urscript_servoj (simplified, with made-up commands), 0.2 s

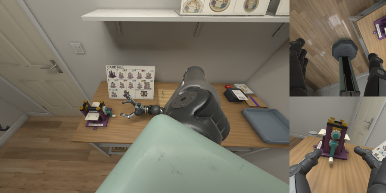R joints 42 74 -119 107 66 16 133, 458 -296 129, 84 54 0, 52 -80 30, 69, tips 0 -44 145, 23 103 129, 0 42 146, -23 99 132. L joints 133 21 -130 83 -74 42 -126, 593 191 373, 0 0 -100, 0 -100 0, 126, tips 0 76 145, 23 -74 147, 0 -74 147, -23 -74 147. Torso joints 818. Base. Head -54 48. Camera 100 -65 702, 39 -54 -75, -81 -59 0
right: servoj([0.7353, 1.2965, -2.0780, 1.8671, 1.1486, 0.2712, 2.3288])
right: rq_move(116)
right: set_thumb([0.000, -0.044, 0.145])
right: set_index([0.023, 0.103, 0.129])
right: set_middle([0.000, 0.042, 0.146])
right: set_ring([-0.023, 0.099, 0.132])
left: servoj([2.3149, 0.3598, -2.2697, 1.4475, -1.2846, 0.7264, -2.1967])
left: rq_move(0)
left: set_thumb([0.000, 0.076, 0.145])
left: set_index([0.023, -0.074, 0.147])
left: set_middle([0.000, -0.074, 0.147])
left: set_ring([-0.023, -0.074, 0.147])
set_torso([0.818])
set_base([0.000, 0.000, 0.0000])
set_head([-0.9375, 0.8384])

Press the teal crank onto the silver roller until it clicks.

right: servoj([0.7358, 1.3180, -2.0788, 1.8817, 1.1475, 0.2878, 2.3300])
right: rq_move(115)
right: set_middle([0.000, 0.043, 0.146])
right: set_ring([-0.023, 0.102, 0.129])
left: servoj([2.3135, 0.3579, -2.2709, 1.4441, -1.2842, 0.7272, -2.1981])
set_base([0.000, 0.000, -0.0001])
